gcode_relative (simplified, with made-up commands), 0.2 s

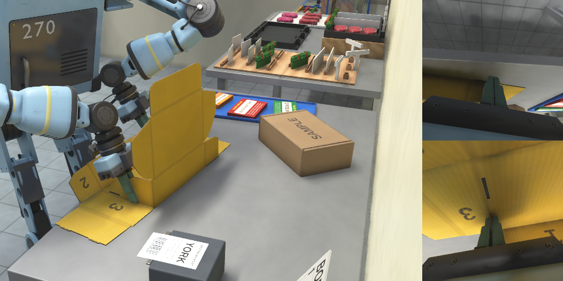R 489 -73 18, 42 11 -90, -26 97 -1, 3. L 274 169 32, 47 24 -85, -29 95 11, 0. Base. Camera 1294 -691 659, -60 67 -44, 73 68 2

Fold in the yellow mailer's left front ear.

T1 G91 G1 X0.0 Y0.0 Z0.0 A0.0 B0.0 C0.0 S3.4
T2 G91 G1 X0.3 Y0.7 Z-0.3 A0.0 B0.0 C0.0 S5.0
